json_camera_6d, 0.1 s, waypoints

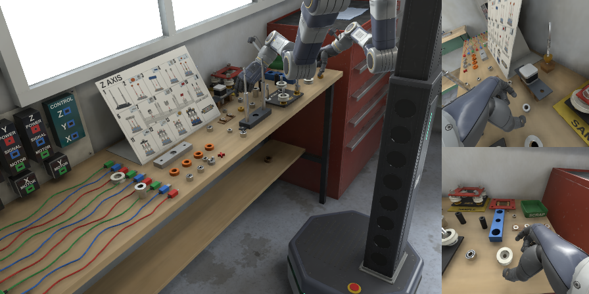R 411 -340 1765, -38 90 21, -52 -40 75, 48, tips 15 4 124, 15 89 126, 6 44 74, -10 41 66, -21 39 60. L 91 -229 1621, -15 69 71, 74 -40 54, 30, tips 15 -16 124, 15 -78 126, 6 -44 74, -10 -41 66, -21 -39 59. Base. Camera 698, -8 -85 -51
{"right": {"position": [0.411, -0.340, 1.765], "rotation": [-0.761, -0.174, -0.624, -0.524, -0.402, 0.751], "gripper": 0.048, "thumb": [0.015, 0.004, 0.124], "index": [0.015, 0.089, 0.126], "middle": [0.006, 0.044, 0.074], "ring": [-0.010, 0.041, 0.066], "little": [-0.021, 0.039, 0.060]}, "left": {"position": [0.091, -0.229, 1.621], "rotation": [-0.657, -0.605, 0.451, 0.740, -0.400, 0.541], "gripper": 0.030, "thumb": [0.015, -0.016, 0.124], "index": [0.015, -0.078, 0.126], "middle": [0.006, -0.044, 0.074], "ring": [-0.010, -0.041, 0.066], "little": [-0.021, -0.039, 0.059]}, "base": [0.000, 0.000, 0.000]}

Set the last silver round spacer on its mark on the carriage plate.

{"right": {"position": [0.411, -0.340, 1.765], "rotation": [-0.769, -0.166, -0.617, -0.517, -0.408, 0.753], "gripper": 0.048, "thumb": [0.015, 0.004, 0.124], "index": [0.015, 0.089, 0.125], "middle": [0.006, 0.044, 0.074], "ring": [-0.010, 0.041, 0.066], "little": [-0.021, 0.039, 0.059]}, "left": {"position": [0.090, -0.226, 1.624], "rotation": [-0.649, -0.609, 0.456, 0.747, -0.396, 0.533], "gripper": 0.029, "thumb": [0.015, -0.018, 0.124], "index": [0.015, -0.075, 0.126], "middle": [0.006, -0.044, 0.074], "ring": [-0.010, -0.041, 0.066], "little": [-0.021, -0.039, 0.059]}, "base": [0.000, 0.000, 0.000]}
